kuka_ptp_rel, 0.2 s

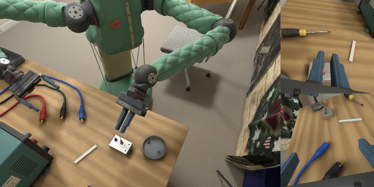R joints 55 118 -61 132 -28 22 -54, 533 -514 130, 73 54 -42, 57 -82 -8, 110. L joints 91 15 -86 97 -118 40 29, 807 -300 125, 43 -75 -50, -89 -46 -9, 13. Torso joints 449. Camera 1109 -353 704, -56 26 -79, 46 89 -4

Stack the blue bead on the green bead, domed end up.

L: PTP_REL {A1 3.25, A2 -0.96, A3 -1.79, A4 -3.26, A5 10.80, A6 4.88, A7 -9.73}
